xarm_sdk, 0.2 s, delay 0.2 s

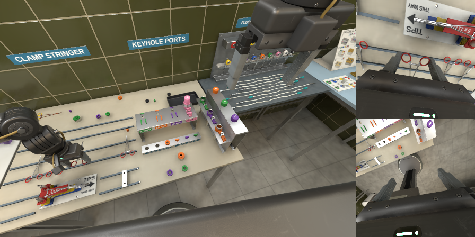R 327 -205 523, 0 0 -100, 0 -100 0, 110. L 411 396 82, 0 0 -100, -10 99 0, 69. Base. Camera 124 -10 692, 61 -9 -79, -14 -99 0
right.set_servo_cartesian([327.1, -205.1, 522.8, -179.9, -0.1, 0.0])
right.set_gripper_position(850)
left.set_servo_cartesian([411.2, 396.1, 81.5, -179.9, 0.1, -174.1])
left.set_gripper_position(536)
base.move(0.0, 0.0, 0.0)

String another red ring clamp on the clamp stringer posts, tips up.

right.set_servo_cartesian([327.2, -205.1, 522.9, -179.9, -0.1, 0.0])
left.set_servo_cartesian([448.8, 398.3, 122.2, -179.8, 0.3, -198.1])
left.set_gripper_position(489)
base.move(-0.3, 0.0, 0.0)
